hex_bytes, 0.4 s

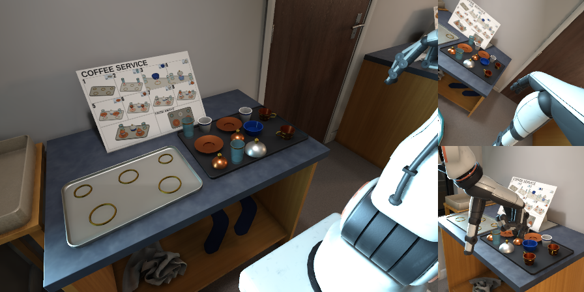R 529 263 562, 0 100 0, -50 0 87, 136, tips 21 -16 175, 33 148 177, 9 149 178, -14 57 94, -30 55 85. Base. Camera 1348, -1 62 78, 100 2 0

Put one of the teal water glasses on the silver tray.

8E08957ED7FF8087C81BA80388980E80A74380B80076D800800800800800800800800800800
